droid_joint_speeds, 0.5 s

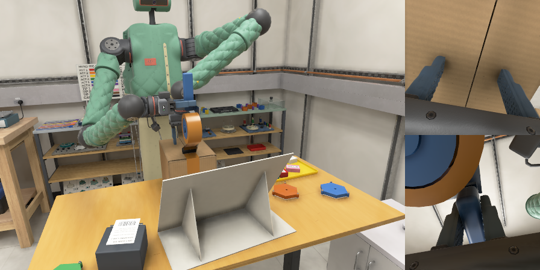R joints 38 18 -25 90 108 -65 121, 852 1 406, 3 100 0, -100 3 1, 22. L joints 104 21 -126 106 95 -57 78, 703 1 219, 0 0 -100, -2 -100 0, 70. Torso joints 829. Base. Camera 1733 -240 570, -91 29 -30, 31 95 -3

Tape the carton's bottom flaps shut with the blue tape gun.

[0.00, 0.00, 0.00, 0.01, 0.00, 0.00, 0.00, 1.00, 0.02, 0.17, 0.03, 0.10, -0.07, 0.08, -1.33, 0.37, 0.000, 0.000, 0.000, 0.000]
